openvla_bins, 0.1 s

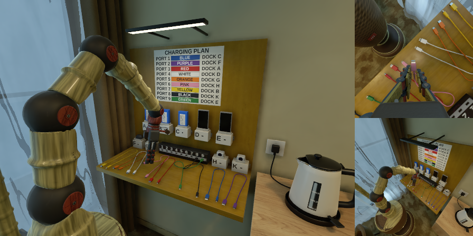R -156 228 956, -16 97 20, -35 -25 90, 15. Base. Camera 552, 0 -97 -26

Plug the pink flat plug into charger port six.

134 127 129 130 150 135 1 128 128 128
